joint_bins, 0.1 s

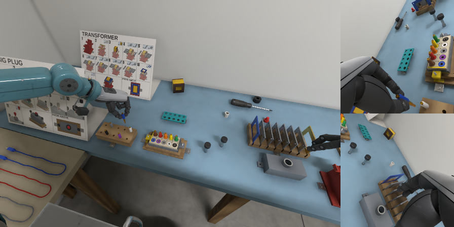R joints 60 93 -64 129 79 -46 10, 384 -334 194, 0 -1 -100, 87 50 0, 96, tips 15 -12 123, 21 106 124, 4 106 125. L joints 90 74 -103 112 83 -38 -1, 450 295 138, 0 0 -100, -76 65 0, 0, tips 15 -37 125, 16 -58 126, 7 -44 67. Torso joints 383. Base. Head 15 48. Camera 120 21 578, 65 17 -74, 26 -97 0

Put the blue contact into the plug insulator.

128 128 128 128 128 127 128 255 128 128 128 128 128 128 128 128 128 135 120 121 136 112 127 153 0 128 128 128 128 128 128 128 128 128 127 128 128 128 128 128
